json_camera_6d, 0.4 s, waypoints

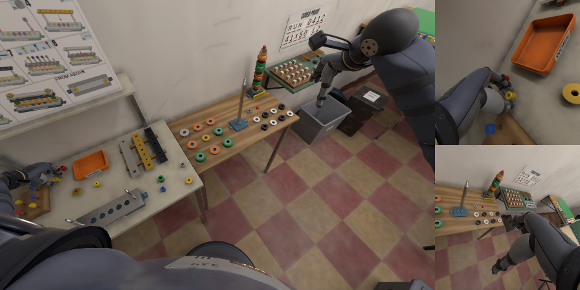R 294 -162 520, 0 58 82, 18 -80 57, 96, tips 15 -12 123, 21 106 124, 4 106 125, -13 107 122, -28 104 102. L -696 147 753, -9 58 81, 4 82 -58, 14, tips 15 -32 124, 24 -61 126, 6 -61 126, -10 -40 66, -22 -39 59. Base. Camera 1520, 0 -58 -82
{"right": {"position": [0.294, -0.162, 0.520], "rotation": [-0.983, -0.148, 0.104, 0.181, -0.804, 0.566], "gripper": 0.096, "thumb": [0.015, -0.012, 0.123], "index": [0.021, 0.106, 0.124], "middle": [0.004, 0.106, 0.125], "ring": [-0.013, 0.107, 0.122], "little": [-0.028, 0.104, 0.102]}, "left": {"position": [-0.696, 0.147, 0.753], "rotation": [0.996, 0.020, 0.093, 0.037, 0.816, -0.577], "gripper": 0.014, "thumb": [0.015, -0.032, 0.124], "index": [0.024, -0.061, 0.126], "middle": [0.006, -0.061, 0.126], "ring": [-0.010, -0.040, 0.066], "little": [-0.022, -0.039, 0.059]}, "base": [0.000, 0.000, 0.000]}

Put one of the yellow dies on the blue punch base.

{"right": {"position": [0.294, -0.162, 0.520], "rotation": [-0.983, -0.148, 0.104, 0.181, -0.804, 0.566], "gripper": 0.096, "thumb": [0.015, -0.012, 0.123], "index": [0.021, 0.106, 0.124], "middle": [0.004, 0.106, 0.125], "ring": [-0.013, 0.107, 0.122], "little": [-0.028, 0.104, 0.102]}, "left": {"position": [-0.684, 0.148, 0.743], "rotation": [0.996, 0.023, 0.090, 0.033, 0.815, -0.578], "gripper": 0.000, "thumb": [0.015, -0.038, 0.123], "index": [0.023, -0.059, 0.125], "middle": [0.006, -0.059, 0.124], "ring": [-0.010, -0.040, 0.062], "little": [-0.021, -0.039, 0.056]}, "base": [0.000, 0.000, 0.000]}
